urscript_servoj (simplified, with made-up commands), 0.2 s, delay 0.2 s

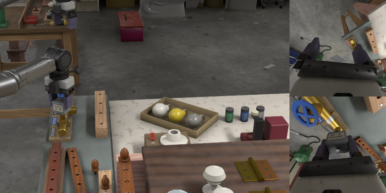R joints 76 67 -77 118 -95 93 -11, 444 -338 136, 0 0 -100, 87 -49 0, 52. L joints 100 41 -82 115 104 -99 118, 445 150 283, 0 -3 -100, 67 -74 2, 94. Torso joints 276. Base. Camera 588 -1935 927, 9 90 -44, 100 -10 0
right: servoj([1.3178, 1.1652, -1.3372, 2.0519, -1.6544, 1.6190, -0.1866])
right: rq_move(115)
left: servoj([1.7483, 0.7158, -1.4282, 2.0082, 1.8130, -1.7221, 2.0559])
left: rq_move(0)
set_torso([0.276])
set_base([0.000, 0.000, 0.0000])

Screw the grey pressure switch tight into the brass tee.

right: servoj([1.2863, 1.1623, -1.3016, 2.0574, -1.6708, 1.6270, 0.7585])
right: rq_move(146)
left: servoj([1.7470, 0.7168, -1.4292, 2.0086, 1.8110, -1.7213, 2.0550])
set_base([0.000, 0.000, 0.0001])
